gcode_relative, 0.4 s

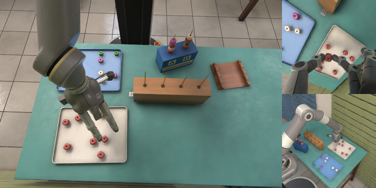R 644 -4 921, 4 3 -100, 77 63 5, 18, tips 0 -23 175, 30 104 171, 0 18 177, -30 105 171. Base. Camera 797 183 1512, -36 -5 -93, -17 98 1

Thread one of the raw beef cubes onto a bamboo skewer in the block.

G91 G1 X-30.4 Y72.7 Z56.7 A0.0 B0.1 C-4.0 S3.4
M100 (index) 0.0 -5.4 1.9
M100 (ring) 0.0 -3.0 1.6
